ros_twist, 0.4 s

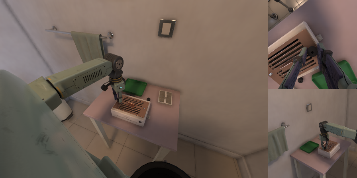R 482 373 102, 0 0 -100, 29 96 0, 26. Base. Camera 222 51 556, 58 45 -68, 62 -79 0

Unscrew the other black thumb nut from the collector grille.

twist: {linear: {x: -0.001, y: -0.001, z: 0.000}, angular: {x: 0.00, y: 0.00, z: -0.43}}
gripper: {position: 0.041}
cmd_vel: {linear: {x: 0.000, y: 0.000}, angular: {z: 0.000}}
